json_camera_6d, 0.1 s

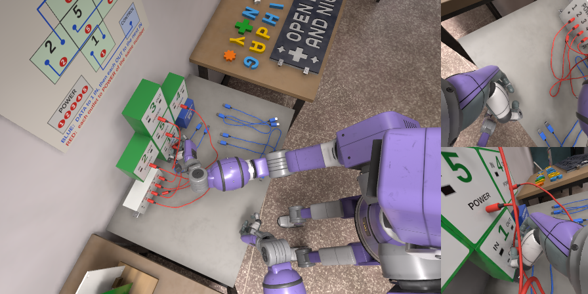R -194 -3 1068, -78 -11 62, 38 -86 33, 12, tips 17 28 106, 17 67 108, 7 43 74, -10 40 66. L 109 260 974, 8 -55 83, 52 -68 -51, 12, tips 17 -28 107, 17 -66 108, 6 -44 74, -10 -40 66. Base. Camera 1094, -1 -36 -93
{"right": {"position": [-0.194, -0.003, 1.068], "rotation": [-0.501, -0.491, -0.713, 0.382, -0.864, 0.327], "gripper": 0.012, "thumb": [0.017, 0.028, 0.106], "index": [0.017, 0.067, 0.108], "middle": [0.007, 0.043, 0.074], "ring": [-0.010, 0.040, 0.066]}, "left": {"position": [0.109, 0.260, 0.974], "rotation": [-0.848, -0.476, -0.234, 0.524, -0.683, -0.509], "gripper": 0.012, "thumb": [0.017, -0.028, 0.107], "index": [0.017, -0.066, 0.108], "middle": [0.006, -0.044, 0.074], "ring": [-0.010, -0.040, 0.066]}, "base": [0.000, 0.000, 0.000]}

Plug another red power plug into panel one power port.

{"right": {"position": [-0.198, -0.003, 1.070], "rotation": [-0.501, -0.491, -0.712, 0.381, -0.864, 0.328], "gripper": 0.012, "thumb": [0.017, 0.028, 0.106], "index": [0.017, 0.067, 0.108], "middle": [0.007, 0.044, 0.073], "ring": [-0.010, 0.041, 0.065]}, "left": {"position": [0.109, 0.260, 0.974], "rotation": [-0.848, -0.477, -0.234, 0.524, -0.683, -0.509], "gripper": 0.012, "thumb": [0.017, -0.027, 0.107], "index": [0.018, -0.066, 0.108], "middle": [0.006, -0.044, 0.074], "ring": [-0.010, -0.040, 0.066]}, "base": [0.000, 0.000, 0.000]}
